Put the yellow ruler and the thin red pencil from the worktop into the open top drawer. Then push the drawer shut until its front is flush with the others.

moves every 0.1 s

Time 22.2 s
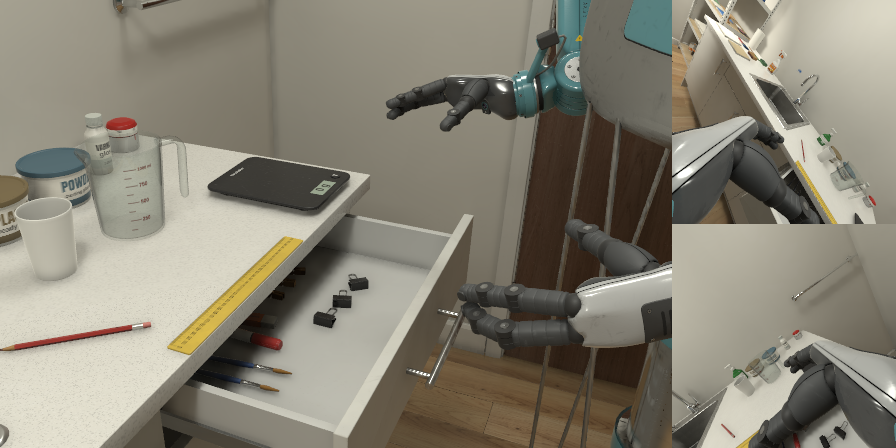C526 R533570480419525447447506585096t515488623i521606624m504606625e595509532 L543567373451516585581473552096t515512623i521394624m504394625e656536335

hold
Rm500498500
Ri498500500m500481499
Ri496500500m500456485
Ri495500500m501444462
Rm502457456
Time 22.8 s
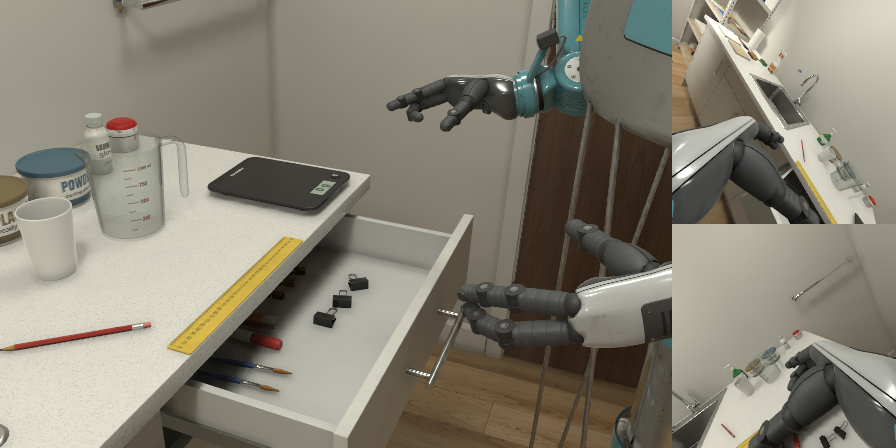C526 R533570480419525447447506585077t515488623i517605624m505554601e595509532 L543567373451516585581473552096t515512623i521394624m504394625e656536335

Ri498500500m502480467
Rm501495486
Rm501498493
Rm500500495
hold
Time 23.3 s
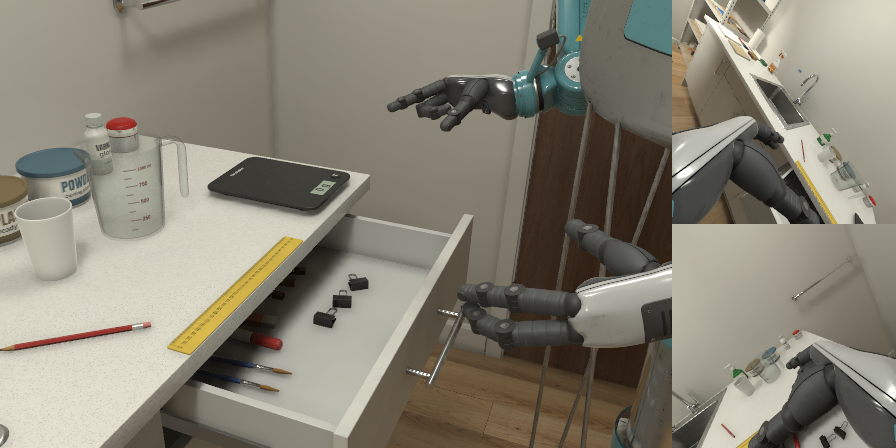C526 R533570480419525447447506585072t515488623i516605624m506543575e595509532 L543567373451516585581473552096t515512623i521394624m504394625e656536335

R499500500498501500500
R498501500496501500500
R497501500494502500500
R496502501491503500500
R495502501488504500500e496503498
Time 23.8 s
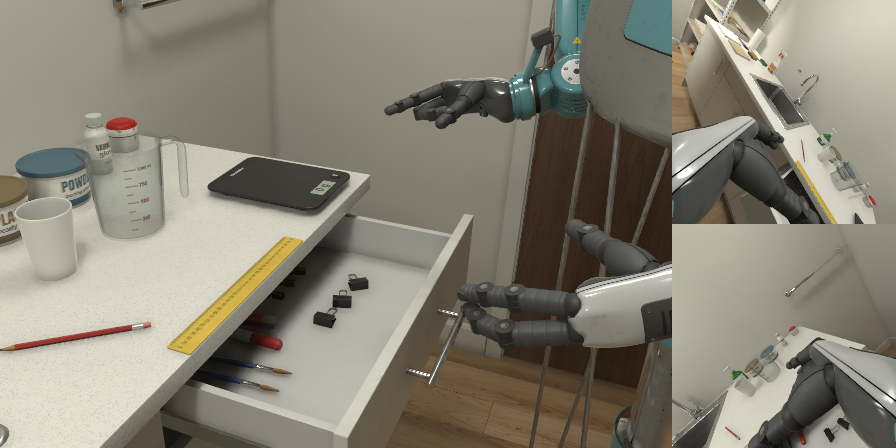C526 R531571480417519448450516585072t515488623i516605624m506543574e595510531 L543567373451516585581473552096t515512623i521394624m504394625e656536335

R493502502486505500500e494504498
R492503502483506500500e494505498
R491504502481507500500e495506497
R490504502478508501500e495506496
R489504503476508501500e494506495
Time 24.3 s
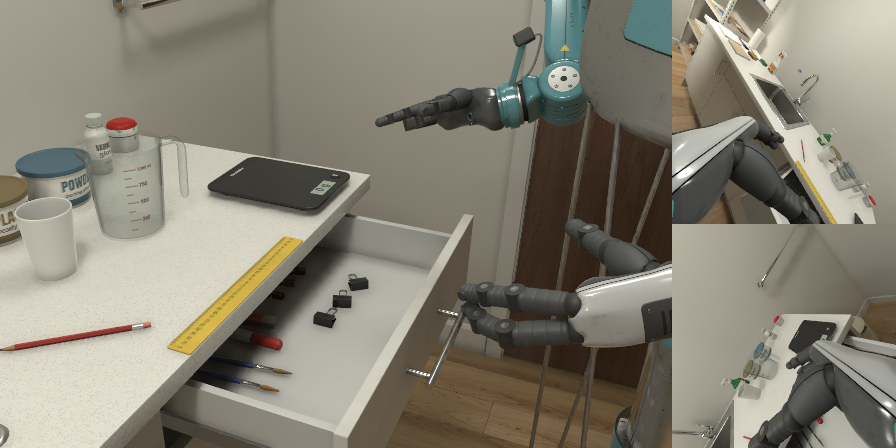C526 R526572481411501455460545580072t515488623i516605624m506543574e592513529 L543567373451516585581473552096t515512623i521394624m504394625e656536335

R488505504474509501500e493506495
R487507504472511501500e493508495
R487508504470512501500e492509494
R486508504468512502500e491508494
R486509505466513502500e490507494
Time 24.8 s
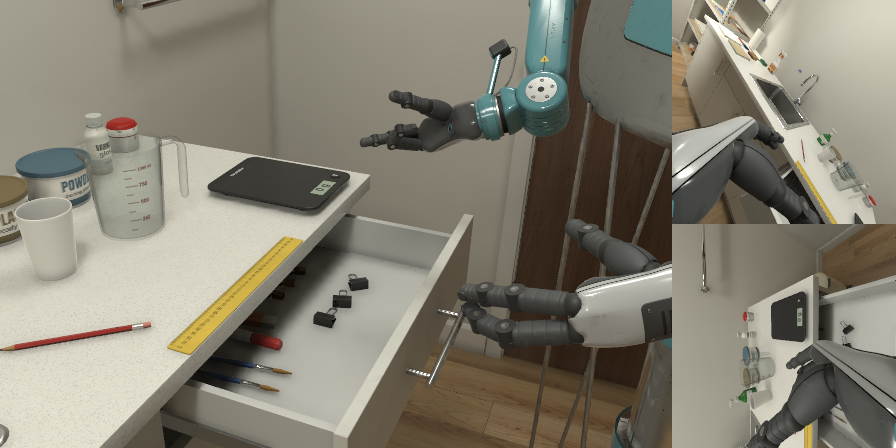C526 R519575485404479480471580552072t515488623i516605624m506543574e588517527 L543567373451516585581473552096t515512623i521394624m504394625e656536335

R485510505465514502500e489508493
R485512504463515503500e489508493
R485513503462516503500e488508492
R485514503461517503500e487507492
R485514501460518504500e487507492
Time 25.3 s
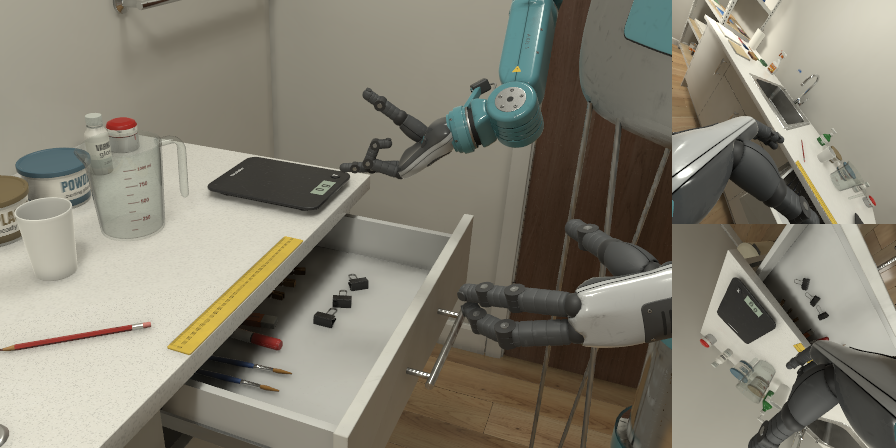C526 R511581488407474525472596497072t515488623i516605624m506543574e582521523 L543567373451516585581473552096t515512623i521394624m504394625e656536335

R485515499460519504500e486507491
R485516498459519504500e485506491
R485516496459519505500e485505492
R485516493459520505500e485506491
R485516491459521505500e485505491
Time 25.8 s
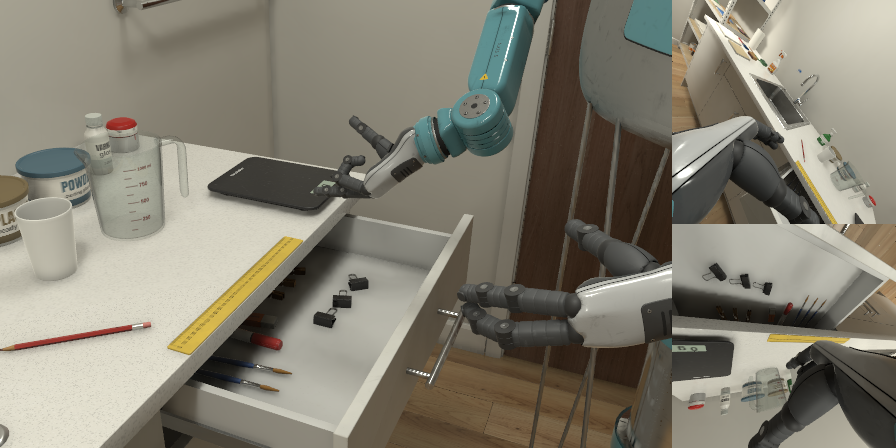C526 R504591488426501567453569446072t515488623i516605624m506543574e574525518 L543567373451516585581473552096t515512623i521394624m504394625e656536335

R484515489459521505500e485504491
R484513487459521506500e484503491
R484511485460521506500e484502491
R483510483461521506500e484502491
R483508481462521505500e485502491
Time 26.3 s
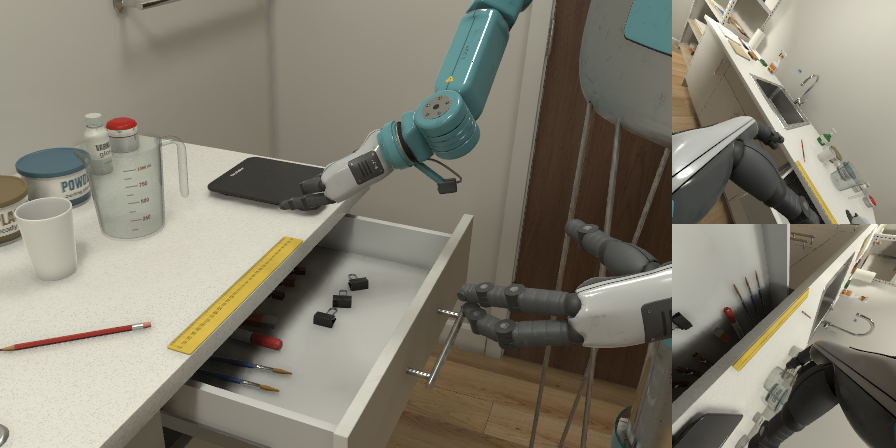C526 R496599480451548573423517438072t515488623i516605624m506543574e566527512 L543567373451516585581473552096t515512623i521394624m504394625e656536335

R482506481463520505500e485501492
R482504481464520506500e486500492
R482502481466520506500e486500492
R483500480467519505500e486499492
R482498481469518504500e487498493
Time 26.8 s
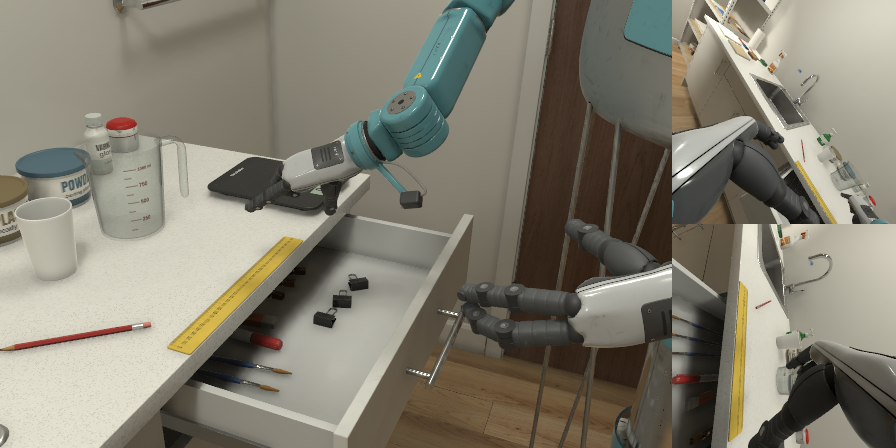C526 R487601469467582546407478472072t515488623i516605624m506543574e559527508 L543567373451516585581473552096t515512623i521394624m504394625e656536335

R482497482471518504500e488498493
R483496483472517504500e489499493
R484495485474516504500e490498494
R485494487477514504500e491498495
R487494487479513503500e491498495
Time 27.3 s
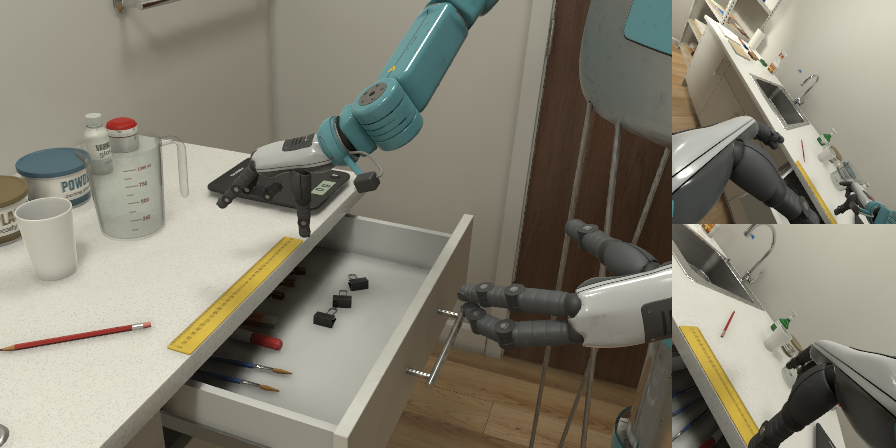C526 R479599460469594513406468513072t515488623i516605624m506543574e553526504 L543567373451516585581473552096t515512623i521394624m504394625e656536335

R487494489481512503500e492498495
R489494491484510502500e493499496
R491495492487509502500e494499497
R492495494489508502500e495499497
R493496495491506502500e497499497
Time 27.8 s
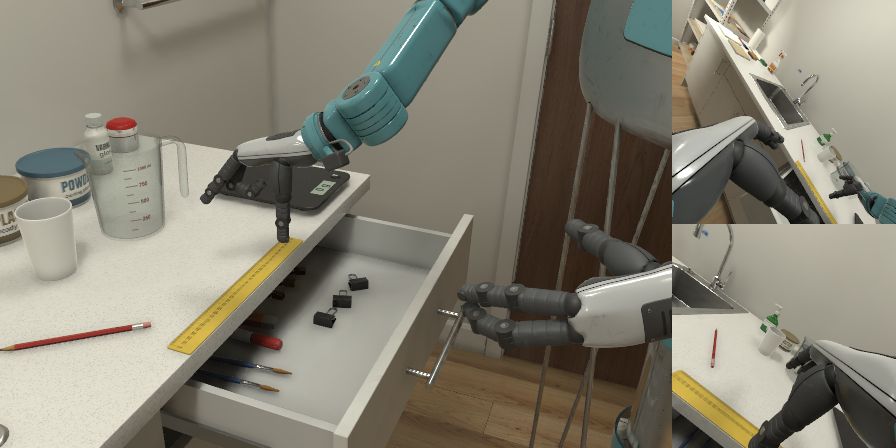C526 R473597455466594494412470537072t515488623i516605624m506543574e549526502 L543567373451516586581473552096t515512623i521394624m504394625e656536335

R495497497493504501500e498499498
R497499498496502500500e498499499
R499499499498501500500
hold
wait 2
L500501500
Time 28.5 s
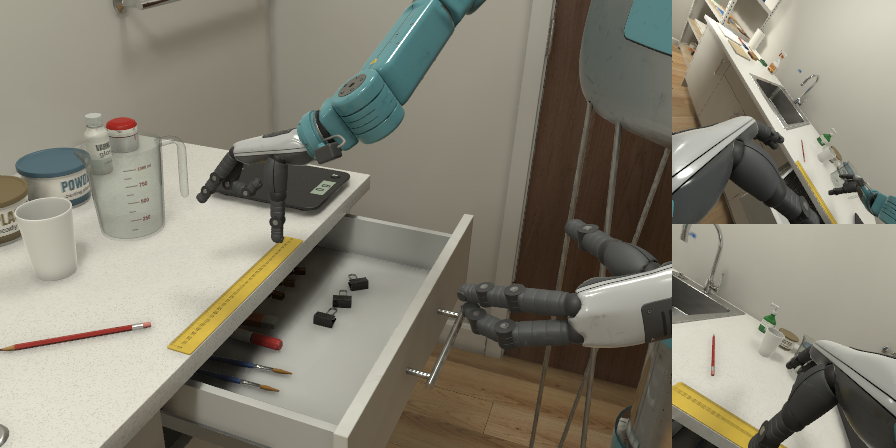C526 R472596453465593489413472541072t515488623i516605624m506543574e549525502 L543567373451516585581473552096t515512623i521394624m504394625e656536335

L500502500
Re499503502 L500504500e500504499
Re499505504 L500506500e500507498
Re499506505 L500508500e500509498
Re499506505 L500509500e500509498
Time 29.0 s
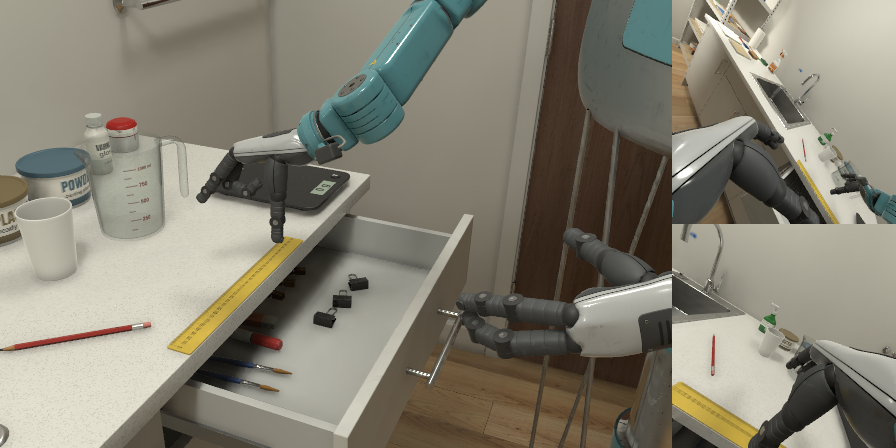C526 R472596454465593490413472541072t515488623i516605624m506543574e548527503 L543570373451516585581473552096t515512623i521394624m504394625e655538334

R500499500e498507505 L500511500e500510498
Re498508506 L500513500e500512498
Re498509506 L500515500e500514498
Re497511506 L500516500e500516498
Re497511507 L500517500e500517498
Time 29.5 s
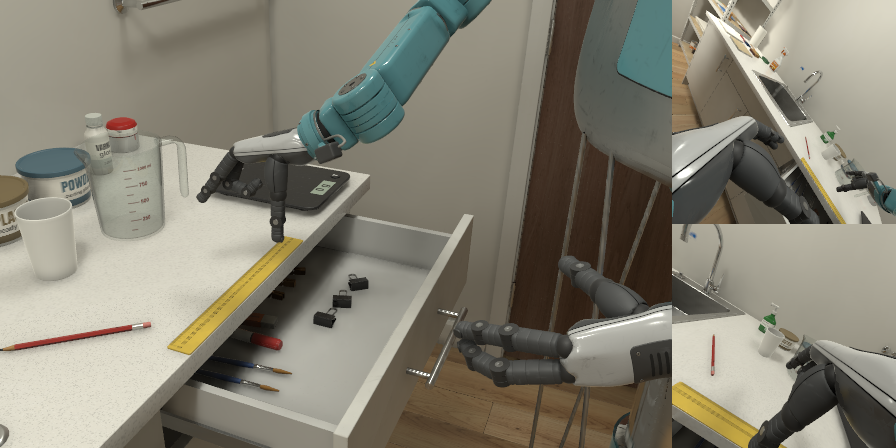C526 R472596454465593490413472541072t515488623i516605624m506543574e547531506 L543577373451516585581473552096t515512623i521394624m504394625e655545333

Re497512507 L500518500e500519499
Re497513507 L500520500e500520499
Re496513507 L500521500e499521498
Re496513507 L500522500e499521497
Re496514506 L500522500e499521497
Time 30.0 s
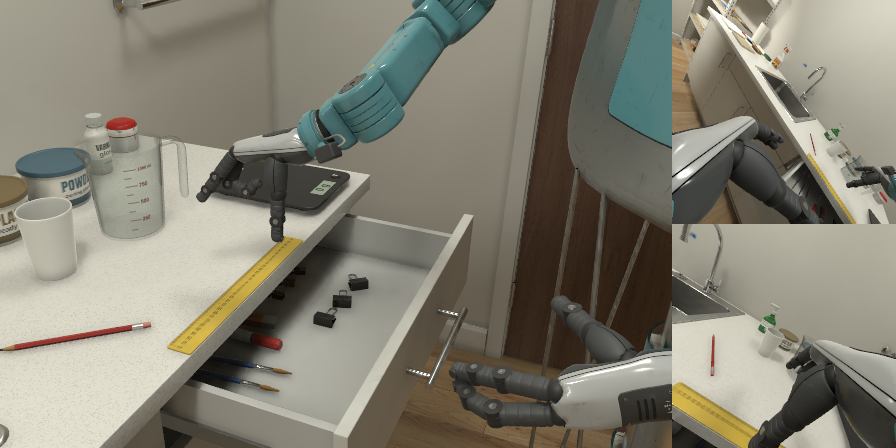C526 R472596454465593490413472541072t515488623i516605624m506543574e546538510 L543587373451516586581473552096t515512623i521394624m504394625e655555332

Re496514506 L500523499e499521496
Re495514506 L500524499e498521496
Re495514505 L500524500e498521496
Re496514505 L500524500e498520495
Re496514504 L500524500e497519494
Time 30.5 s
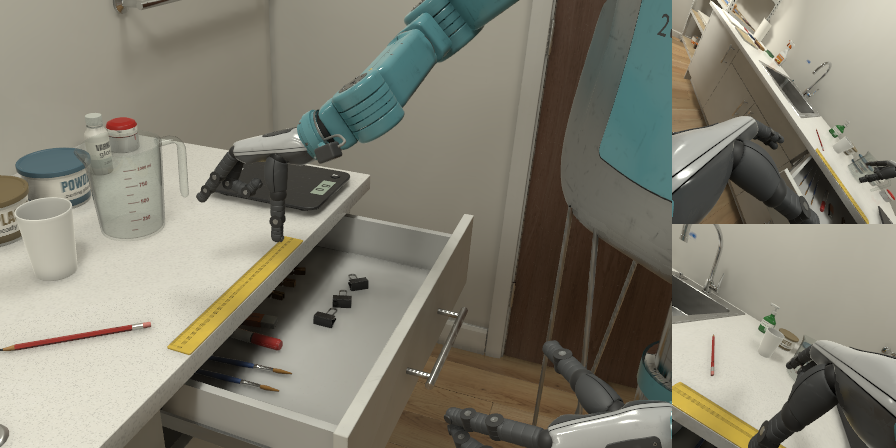C526 R472596454465593490413472541072t515488623i516605624m506543574e544546513 L543599373451516586581473552096t515512623i521394624m504394625e654566330

Re495513504 L500524500e497518492
Re495513504 L500522500e498519494
Re495514503 L500521500e499520496
Re495514503 L500521500e499520497
Re494514503 L500521500e499520497
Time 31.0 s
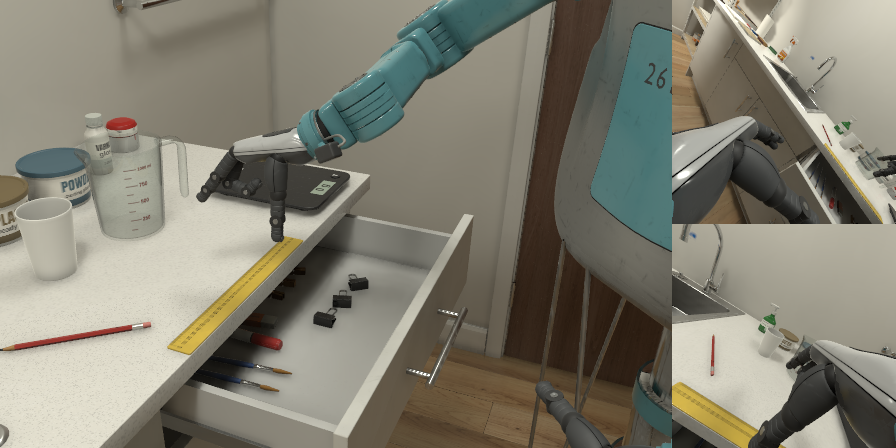C526 R472596454465593490413472541072t515488623i516605624m506543574e541553516 L543612373451516585581473552096t515512623i521394624m504394625e652577327

Re494514502 L500520500e501521500
Re494514502 L500519500e502522504
Re494514502 L500517500e503522506
Re494513501 L500516500e503520504
R500501500e495511501 L500514500e501516501
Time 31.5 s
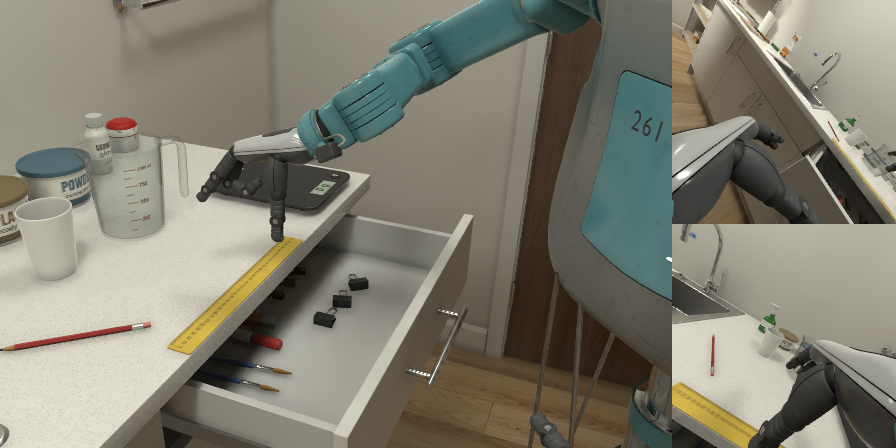C526 R472596454465593490413472541072t515488623i516605624m506543574e538560517 L543621373451516586581473552096t515512623i521394624m504394625e653588328

Re496509500 L500513500e500512499
Re496507500 L500511500e499510498
Re497506500 L500510500e499508497
R500501500e497505500 L500508500e499507497
Re498504500 L500506500e499505498
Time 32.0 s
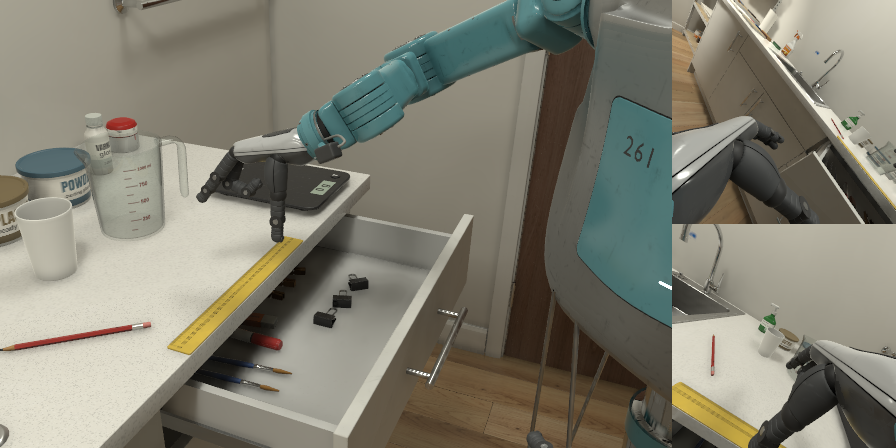C526 R472596454465593490413472541072t515488623i516605624m506543574e536564517 L543627373450516585581473552096t515512623i521394624m504394625e653593327

Le499503498
L500501500
hold
hold
R500507500500500498500t500504501i499496501
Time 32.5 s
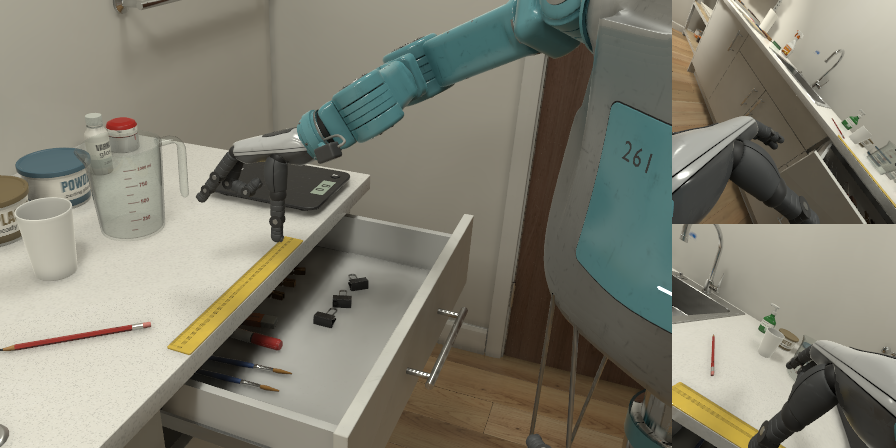C526 R472596454465593490413472541072t515488623i516605624m506543574e536564517 L543628373451516585581473552096t515512623i521394624m504394625e653594327

R499514500500499495500t500510501i499491501
R498524500499499491500t500511501i500489501
R497531500498499487500t500512500i500487497
R497536500498499486500t500510495i500487490
R498535500498498486500t500512489i500487484
